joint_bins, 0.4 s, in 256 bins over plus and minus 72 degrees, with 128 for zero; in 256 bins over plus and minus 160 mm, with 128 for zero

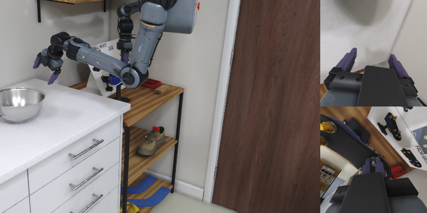R joints 19 78 -45 119 -73 -22 85, 305 -404 206, 0 0 -100, 61 -80 0, 15. L joints 9 -8 -14 98 1 -75 83, 574 61 243, 52 -22 -83, 78 -27 56, 94. Torso joints 611. Base. Camera -171 1634 787, 11 -92 -37, -99 -15 7

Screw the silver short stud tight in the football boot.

124 127 132 128 127 127 217 0 128 128 128 128 128 128 128 255 128 128 128 128
